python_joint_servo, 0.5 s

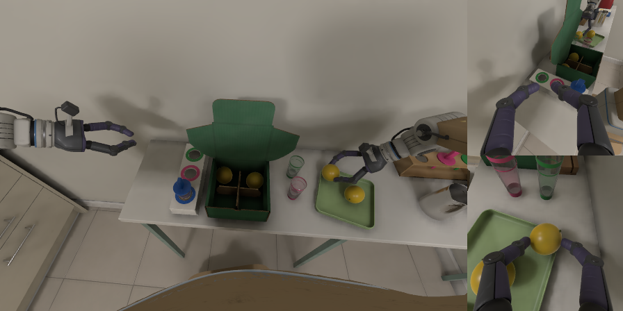R joints 63 52 -104 46 -39 49 109, 408 -414 909, 16 62 -77, 98 -21 3, 49, tips 0 -32 147, 0 34 147. L joints 49 51 -41 87 -62 16 134, 475 215 1106, 29 -79 -54, -94 -34 -1, 18, tips 0 18 146, 0 -17 147. Torso joints 656. Base. Head -8 54. Camera 88 -11 1516, 58 -8 -81, -14 -99 0
right.servo_j([1.099, 0.916, -1.815, 0.807, -0.673, 0.855, 1.898])
right.gripper.move(0.049)
right.move_thumb(0.000, -0.032, 0.147)
right.move_index(0.000, 0.034, 0.147)
left.servo_j([0.848, 0.893, -0.716, 1.527, -1.088, 0.277, 2.343])
left.gripper.move(0.018)
left.move_thumb(0.000, 0.018, 0.146)
left.move_index(0.000, -0.017, 0.147)
torso.move(0.656)
base.move(0.000, 0.000, 0.000)
head.move(-0.137, 0.942)

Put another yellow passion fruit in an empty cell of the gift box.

right.servo_j([1.102, 0.923, -1.810, 0.820, -0.677, 0.848, 1.898])
right.gripper.move(0.032)
right.move_thumb(0.000, -0.022, 0.144)
right.move_index(0.000, 0.017, 0.143)
left.gripper.move(0.019)
left.move_index(0.000, -0.018, 0.147)
